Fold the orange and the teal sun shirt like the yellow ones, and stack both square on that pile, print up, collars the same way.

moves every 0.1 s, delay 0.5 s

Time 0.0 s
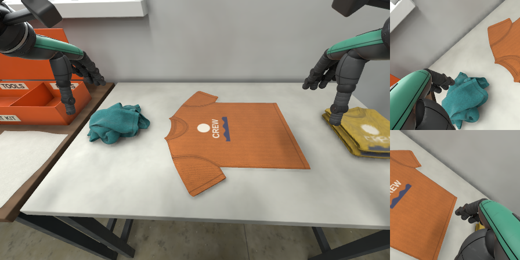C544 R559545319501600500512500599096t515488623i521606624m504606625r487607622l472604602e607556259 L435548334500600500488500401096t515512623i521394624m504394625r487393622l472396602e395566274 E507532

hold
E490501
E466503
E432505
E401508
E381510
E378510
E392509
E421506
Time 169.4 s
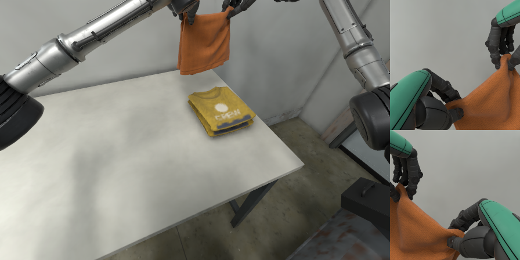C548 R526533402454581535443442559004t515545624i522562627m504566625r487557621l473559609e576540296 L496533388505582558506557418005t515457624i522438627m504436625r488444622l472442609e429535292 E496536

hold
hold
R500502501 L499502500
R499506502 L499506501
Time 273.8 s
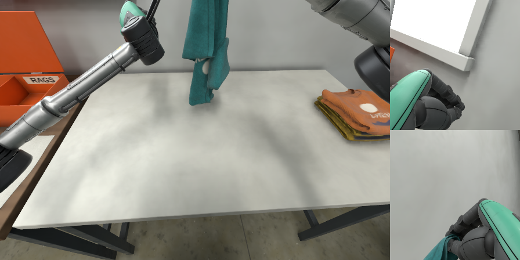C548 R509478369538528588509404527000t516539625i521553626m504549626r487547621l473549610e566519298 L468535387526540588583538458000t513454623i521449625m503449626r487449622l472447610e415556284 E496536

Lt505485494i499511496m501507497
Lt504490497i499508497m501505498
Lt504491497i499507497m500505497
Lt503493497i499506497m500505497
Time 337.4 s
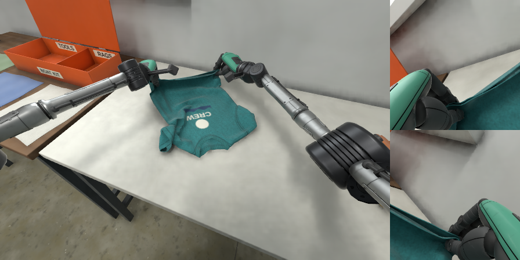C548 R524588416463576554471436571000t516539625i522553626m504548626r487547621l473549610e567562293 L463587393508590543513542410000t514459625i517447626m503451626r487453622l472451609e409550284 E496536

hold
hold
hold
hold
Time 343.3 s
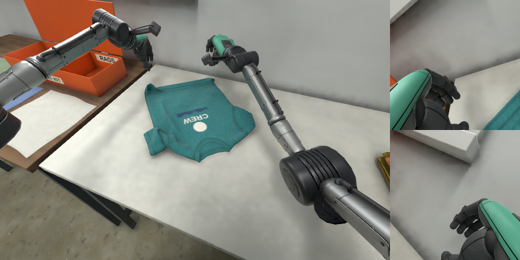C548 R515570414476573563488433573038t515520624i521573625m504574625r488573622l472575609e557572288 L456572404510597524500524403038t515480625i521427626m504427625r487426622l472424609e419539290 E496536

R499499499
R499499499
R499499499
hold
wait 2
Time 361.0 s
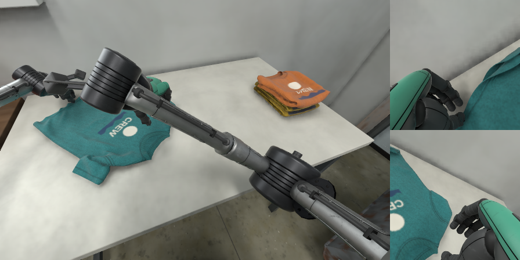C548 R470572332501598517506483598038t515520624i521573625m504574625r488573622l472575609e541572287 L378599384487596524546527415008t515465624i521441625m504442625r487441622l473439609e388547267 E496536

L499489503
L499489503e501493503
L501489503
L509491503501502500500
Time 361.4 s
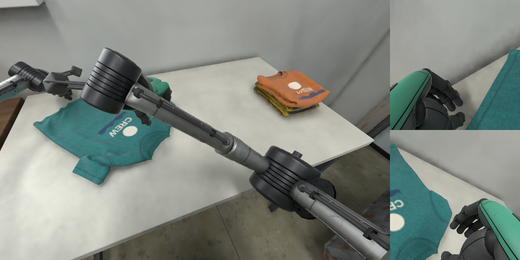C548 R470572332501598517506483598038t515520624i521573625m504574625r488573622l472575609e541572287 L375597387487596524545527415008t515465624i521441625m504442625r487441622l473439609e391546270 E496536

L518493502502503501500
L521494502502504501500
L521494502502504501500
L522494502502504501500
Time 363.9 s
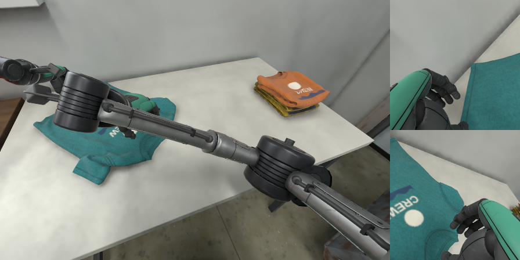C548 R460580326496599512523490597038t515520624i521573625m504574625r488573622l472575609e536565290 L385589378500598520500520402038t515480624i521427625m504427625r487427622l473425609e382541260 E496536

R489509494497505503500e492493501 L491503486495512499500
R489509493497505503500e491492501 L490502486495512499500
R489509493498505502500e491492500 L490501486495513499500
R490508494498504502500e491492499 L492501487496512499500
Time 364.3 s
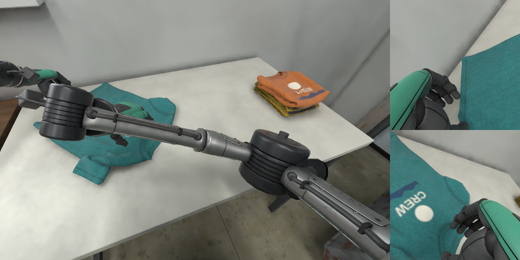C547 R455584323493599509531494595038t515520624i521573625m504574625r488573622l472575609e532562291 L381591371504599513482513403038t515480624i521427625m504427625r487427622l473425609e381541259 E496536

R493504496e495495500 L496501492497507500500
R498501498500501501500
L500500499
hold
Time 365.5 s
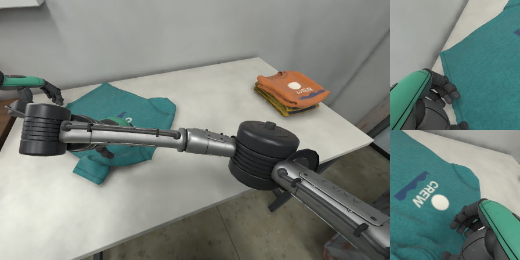C548 R447592319488599505540500591038t515520624i521573625m504574625r488573622l472575609e527557291 L376594362508600500456504410038t515480624i521427625m504427625r487427622l473425609e383542262 E496536

R500509501e501497501 L502507498
L501504499
hold
hold
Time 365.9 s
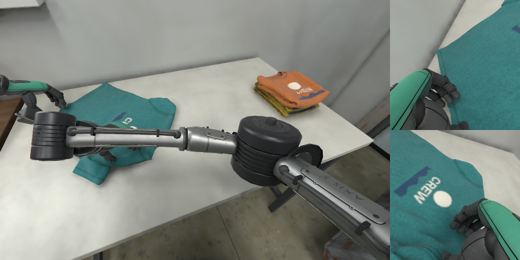C548 R448596319489599505541500591038t515520624i521573625m504574625r488573622l472575609e528555292 L376597361508600500457504410038t515480624i521427625m504427625r487427622l473425609e383544261 E496536

hold
hold
hold
hold
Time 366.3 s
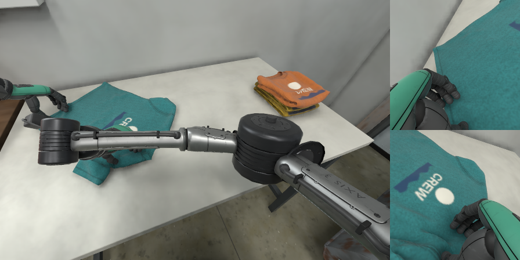C548 R448599320489599505541500591038t515520624i521573625m504574625r488573622l472575609e528555292 L377599361508600500456504410038t515480624i521427625m504427625r487427622l473425609e383544261 E496536

L501499499
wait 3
R500501500 L500500500
R500502500 L500501500
R500503500 L500502500
R500503499 L500503500
R500503499 L501503500
R499503500 L501503500
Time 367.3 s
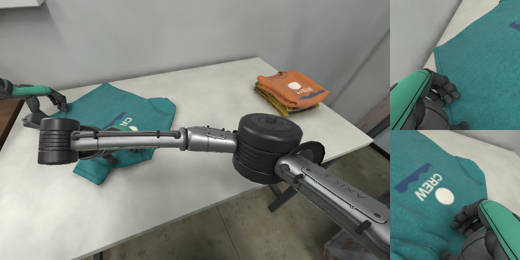C548 R448599320489599505541500591038t515520624i521573625m504574625r488573622l472575609e528555292 L377599361508600500457504410038t515480624i521427625m504427625r487427622l473425609e383544261 E496536

R499503500 L500503500
L500503500
Lt501500501
R500503500t500500501 L500504500
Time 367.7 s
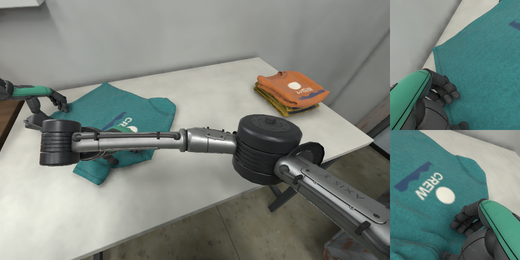C548 R447600320489599505541500591038t515520624i521573625m504573625r488573622l472575609e528555292 L377600361508600500457504410038t515480624i521427625m504427625r487427622l473425609e383545261 E496536

hold
Rm500500501
L500504500
L500504500500500499500
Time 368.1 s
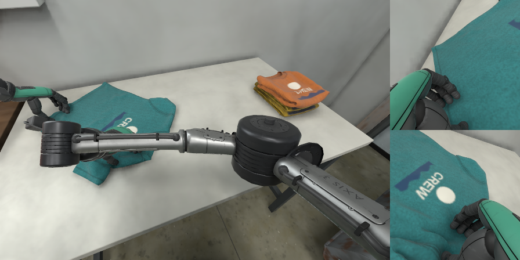C547 R447601320489599505541499591038t515520624i521573625m504573625r488573622l472575609e527555292 L377601361508600500457504410037t515479624i521427625m504427625r487427622l473425609e383545261 E496536

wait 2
Rt500507499i500495500m500495500r500495500l500495500 Lt500495500i500504500m500504500r500506500l500505500
hold
Ri500495500m500495500r500495500l500495500 Lt500494500i500504500m500505500r500506500l500505500
Rt500504500i500495500m500496500r500495500l500495500 Lt500495500i500504500m500505500r500506500l500505500
R500504500i500495500m500496500r500495500l500495500 L500503500t500495500i500504500r500506500l500505500
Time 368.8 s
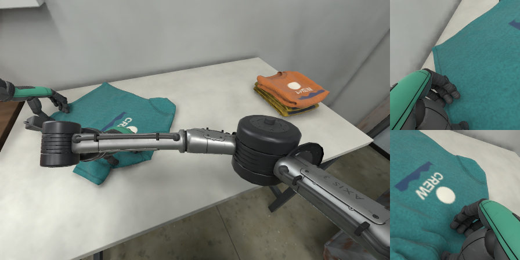C547 R447600320489599505541499591038t515521625i521573625m504573625r488573622l472575609e527555292 L377601361508600500457504410037t515479625i521427625m504427625r487427622l473425609e383545261 E496536

Rt500503500i500495500m500496501r500495500l500495500 Lt500495500i500504500m500505500r500506500l500505500
Rt500504500i500495500m500497501r500495500l501495500 Lt500495500i500504500m500505500r500506500l500505500
R500503501i500495500m500497501r500495500l501495500 L501504501t500495500i500504500m500505500r500506500l500505500
Rt499504500i500494500m500496501r500495500l500495500 Lt500495500i500504500m500505500r500506500l500505500
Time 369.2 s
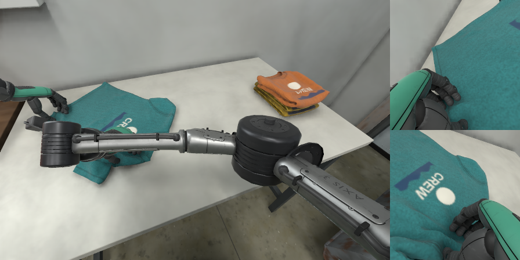C547 R447601320489599505540500591025t515527624i521568625m504567625r488567622l472569609e527555292 L377601361508600500457504410028t515475625i521431625m504432625r487434622l473431609e383545261 E496536

Rt499504500i500494500r500495500l500495500 L500504500t500494500i500504500m500505500r500506499l500505500
Rt499505500i500494500m500496501r500495500l500495500 Lt500494500i500504500m500505500r500506499l500505500
Rt500505500i500494500m500496501r500495500l500495500 Lt500494500i500504500m500505500r500506500l500505500
R500504500t500506500i500493500m500496501r500495500l500495500 Lt500494500i500505500m500505500r500505500l500505500
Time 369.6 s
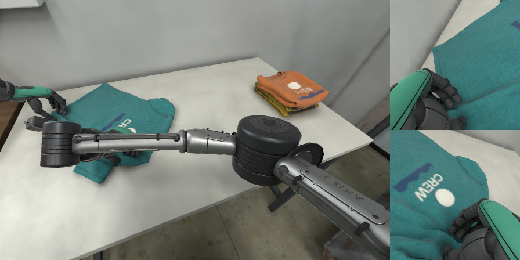C547 R447601320489599505540500591017t516530624i521562626m504562625r488561622l473563609e528555292 L377601361508600500457504410017t515470625i521437625m504438625r487441622l473437609e383545261 E496536

Rt500506500i500493499m499496500r500494500l500495500 Lt500494500i500505500m500505500r500505500l500505500
Rt499507499i500493498m499495500r500494500l500495500 Lt500493500i500505500m500505500l500505500
R500504500t499503499m500495500r500495499l500495500 Li500506500m500506500l500505500
Ri500497499m500495500 Lt500497498i500506499m500507499
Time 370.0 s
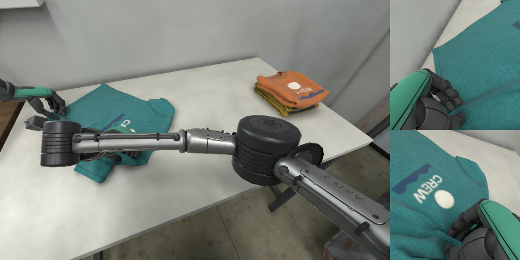C547 R447601320489599505540500591008t515533625i521555626m505557625r488555622l472557609e528555292 L377601361508600500457504410006t515464625i521441625m504444625r487448622l472443609e383545261 E496536

Rm500495500 Lt500497498i500508498m500502499
Rt500513497i499494498m500499499r500499500 L499505500t500489497i499505498m500503498
R500503500t501520493i499490496m501499498 L499504499t501480494i499508497m501504497
Rt502526490i499487494m501497497 Lt502473491i498511495m501507497
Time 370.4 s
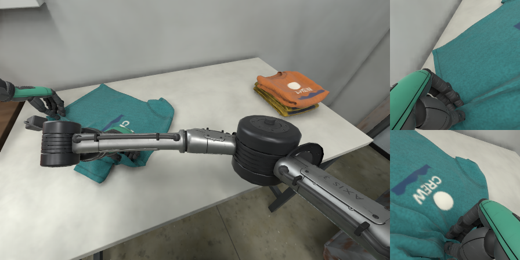C547 R447600320489599505540500591002t516535626i521552626m504552625r488549622l472551609e527555292 L377601361508600501457504410001t515462626i522445626m504447626r487453622l472450609e383545261 E496536

Ri499487495 L499504500t502473490i498513495
hold
Rt501523491
hold
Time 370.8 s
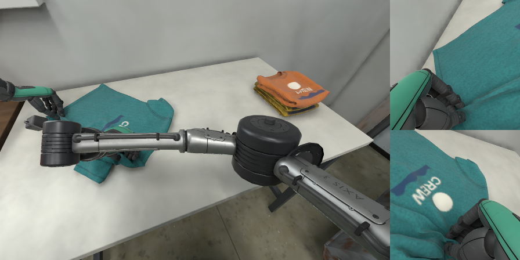C547 R447600320489599505540500591000t516536625i521552626m504550625r488547621l472549609e528555292 L377601361508600501457504410000t515462626i522447626m504449626r487453622l472451609e383545261 E496536

hold
R500498501500501499500 L500499500499502500500
R501493502501502498500e496490502 L500494501499504500500
R501490502502502497500e495485503 L500489502500505499500
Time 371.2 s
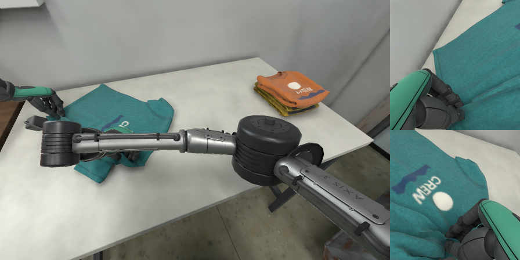C547 R447600320489599505540500591000t516537625i522552626m504551625r488547621l472549609e528555292 L377601361508600501457504410000t515460626i520445627m504449626r487453622l472451609e383545261 E496536

R502488502502502497500e495485502 L500487501500506499500
R502487501501502498500e495486502 L500487501500506499500
R501487502501502498500e496486502 L501487502500505499500
R502487504502501498500e498484503 L501486502501502499500
R504485506502499498500e502485504 L502485503502500499500
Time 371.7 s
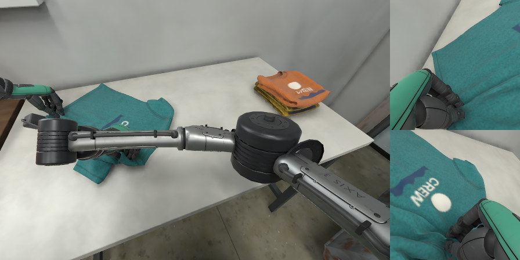C548 R448598320491599507542498591000t516537625i522552626m504551625r488547621l472549609e527552292 L377598361509600500452504412000t515460626i520445627m504449626r487453622l472451609e384544262 E496536

R505484507502498498500 L502484502503499499500
R505484507503498499500 L502484502503498499500
R505484507503498499500 L502484502502498498500
R504485507502498499500e504485504 L503484503502498498500
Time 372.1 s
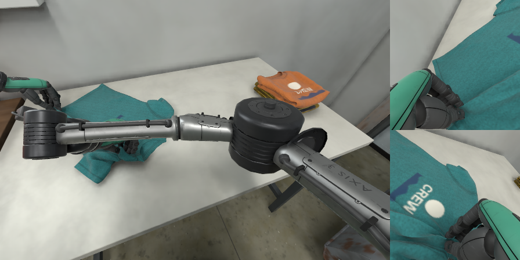C548 R448592322495599509545494589000t516537625i522552626m504551625r488547621l472549609e525546293 L378593362510599500447505416000t515460626i520445627m504449626r487453622l472451609e386542266 E496536

R504485508502498499500e504479504 L502484503502498498500
R505485507503499499500e504483503 L502485503502498499500
R503490504502499499500 L501490501502499499500
hold
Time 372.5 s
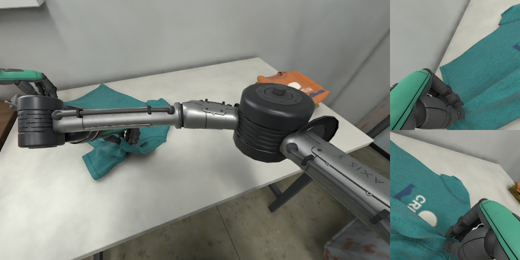C547 R451586325496599513542490590000t516537625i522552626m504551625r488547621l472549609e527541295 L379586363512599504449510415000t515460626i520445627m504449626r487453622l472451609e385541264 E496536

L500500500
hold
hold
hold
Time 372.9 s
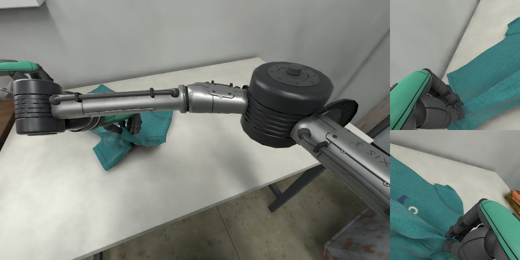C548 R452580328498599516540486591000t516537625i522552626m504551625r488547621l472549609e529535296 L379580365514599507451513414000t515460626i520445627m504449626r487453622l472451609e384540263 E496536

hold
hold
hold
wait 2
R504492506502499500500 L503493502501498500500
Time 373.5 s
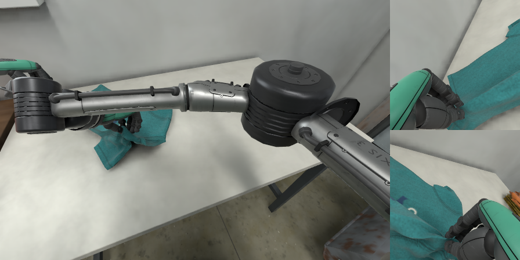C548 R452580328498599516540486591000t516537625i522552626m504551625r488547621l472549609e529535296 L379580365515599507451514414000t515460626i520445627m504449626r487453622l472451609e384540263 E496536

R508485512503498499500 L505486504503497499500
R510483514504497499500 L506482504504496499500
R510483514504496499500 L505482504504496499500
R510483515504497499500 L505482505504496498500
R509483515504497499500 L506483505504496498500
R509483515504497499500 L506483505504496498500
R510483514504497499500 L505483505504496498500
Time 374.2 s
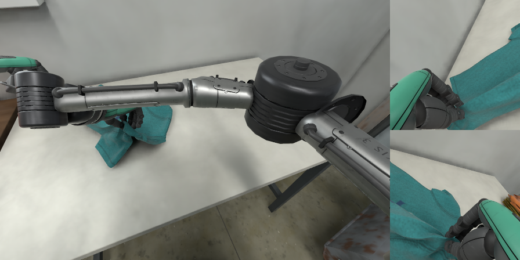C548 R454576331498598519537483591000t516537625i522552626m504551625r488547621l472549609e532532297 L381576366515598510454516413000t515460626i520445627m504449626r487453622l472451609e382539261 E496536

R510483514504497499500 L506483505504496499500
R510483515504497499500e512489502 L506483504504496499500
R509483514504497499500e511487501 L506483504504496498500e497495497
R509483514504497499500 L505483505503496498500e498492498
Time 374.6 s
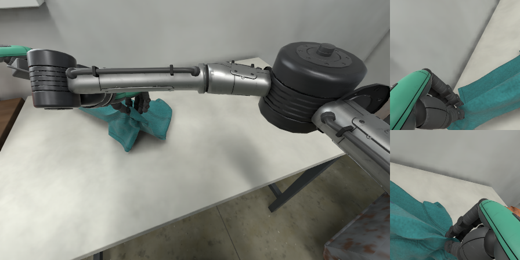C548 R458569338499597524533477592000t516537625i522552626m504551625r488547621l472549609e537529299 L383569368517597517460522411000t515459626i520445627m504449626r487453622l472451609e381538259 E496536

R509482514504497499500 L506482505504496498500e498493499
R510484515504496499500 L506484504504496499500e498497498
R510484516504496499500 L507484504504496499500
R511485517504496499500 L508484504504495499500
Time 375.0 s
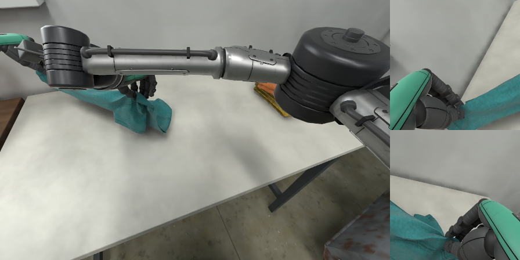C548 R463561345499595530528471592000t516537625i522552626m504551625r488547621l472549609e542524299 L386561371518596524466529411000t515459626i520445627m504449626r487453622l472451609e380536257 E496536

R511485518505496500500 L509485504505495500500
R510485517505496500500 L509486504505495500500
R511486517505496500500 L509486504504494499500
R511486518505496500500 L509486504504494499500
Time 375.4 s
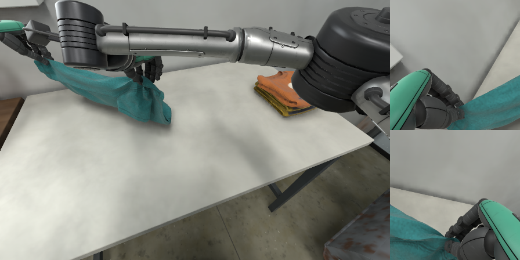C548 R467554351499594535522466591000t516537625i522552626m504551625r488547621l472549609e547521299 L388554373518594530472534410000t515459626i520445627m504449626r487453622l472451609e379534256 E496536

R510486518504495500500 L509486503504495500500
R510486518504495500500 L509485503505495500500
R511485518505496499500e512494498 L509485504505494499500
R511485517505496499500e511493498 L509486504504494499500
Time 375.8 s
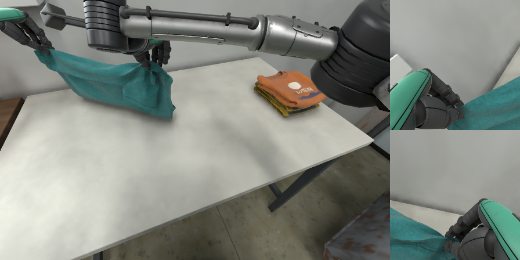C548 R471548359498591541517460590000t516538625i522552626m504551625r488547621l472549609e553519299 L392548375516591538479540411000t515459626i520445627m504448626r487453622l472451609e378533255 E496536

R510485517505496500500e512496498 L509486504504495499500
R510486518504496500500e511497498 L509486504504495500500
R511485518504496500500 L509485504505494500500
R511486517505496500500 L509485504505494499500
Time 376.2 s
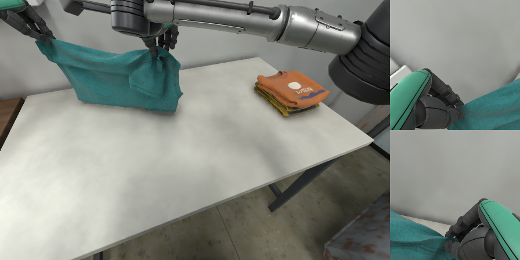C548 R476542367495588547510454588000t516538625i522552626m504551625r488547621l472549609e559517299 L396541377514588545487546412000t515459626i520445627m504448627r487453622l472451609e378532254 E496536

R511486517505495500500 L509485504504495499500
R511486518505495500500 L509486504504495500500
R510487521505495501500 L510488504504494500500
R509488523504494501500 L513488504504493501500
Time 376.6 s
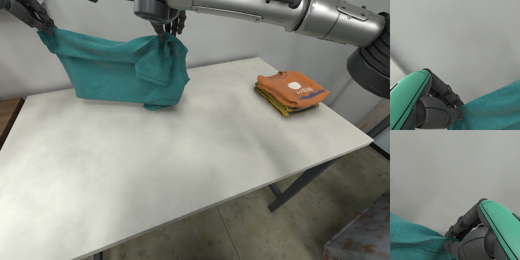C548 R480535375494585552504448585000t516538625i522552626m504551625r488547621l472549609e563516298 L400535380511585551494552415000t515459625i520445627m504448627r487453622l472451609e378531255 E496536

R510489524504493501500 L513488505504493501500
R510489524504493501500 L513488505504493501500
R510488524504493501500e503498499 L513488504504493501500
R509488524504493501500 L513488504505493501500
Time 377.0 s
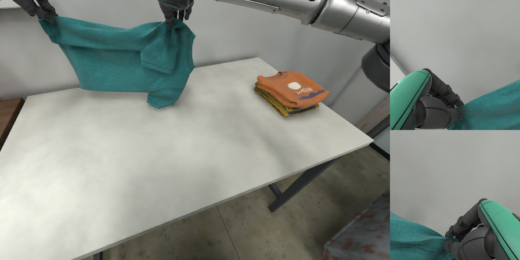C548 R485529384490581557498442582000t516538625i522552626m504551625r488547621l472549609e567516298 L403529382507582557501557418000t515459625i520445627m504448627r487453622l472451609e379530257 E496536

R510488524504493501500 L514488505505493501500
R509490524504493501500 L513489505504493501500
R510489524505493501500 L513489505503493501500
R510489524505493501500 L514489505504493500500
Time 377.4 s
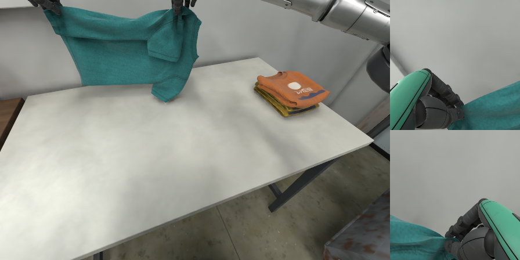C548 R489524394483578560491438578000t517538625i522552626m504551625r488547621l472549609e569517297 L409524384500578562509562422000t515459625i520445627m504448627r487453622l472451609e381530260 E496536

R509488524504493501500 L514488505504493501500
R508489522504494501500 L512489504504493501500
R506492514503496501500 L507493502
hold
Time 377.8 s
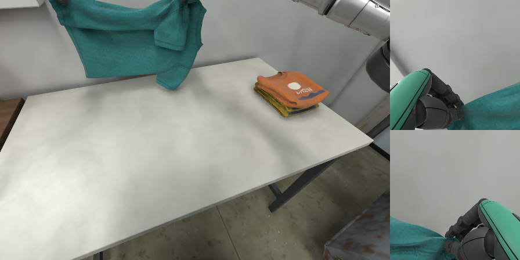C548 R493520405476575562483434573000t517538625i522552626m504551625r488547621l472549609e567517298 L414519386492574567516567427000t515459625i520445627m504448627r487453622l472451609e385529266 E496536

hold
hold
hold
hold
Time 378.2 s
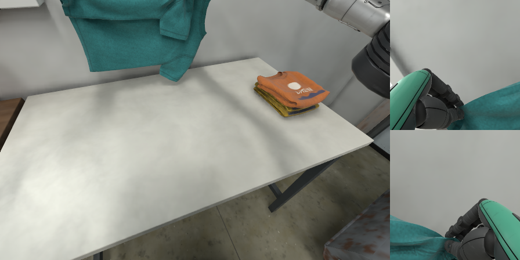C548 R496515415469571564477430567000t517538625i522552626m504551625r488547621l472549609e562517298 L419515388485570570523571433000t515459625i520445627m504448627r487453622l472451609e389529271 E496536

hold
R500499500
hold
hold
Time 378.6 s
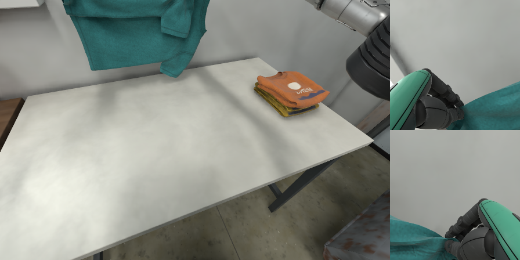C547 R497515415469570564477429567000t517538625i522552626m504551625r488547621l472549609e562517299 L419514388485570570523571433000t515459625i520445627m504448627r487453622l472451609e389529271 E496536

hold
hold
hold
hold
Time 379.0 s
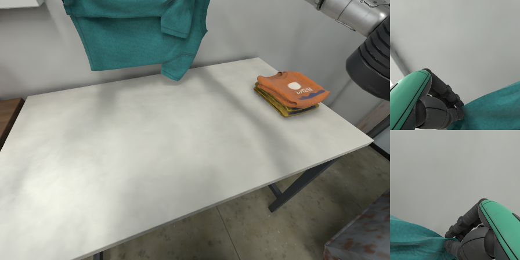C548 R497515415469571564477429567000t517538625i522552626m504551625r488547621l472549609e562517299 L419515388485570570523571433000t515459625i520445627m504448627r487453622l472451609e389529271 E496536

hold
hold
hold
hold
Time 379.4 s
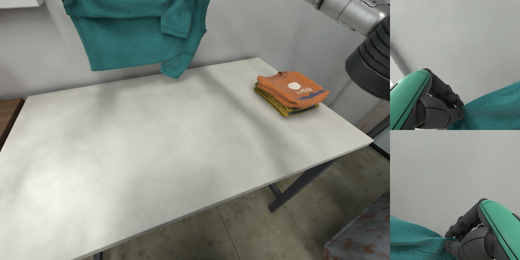C548 R497515415469570564477429567000t517538625i522552626m504551625r488547621l472549609e562517299 L419515388485570570523571433000t515459625i520445627m504448627r487453622l472451609e389529271 E496536

hold
hold
hold
hold
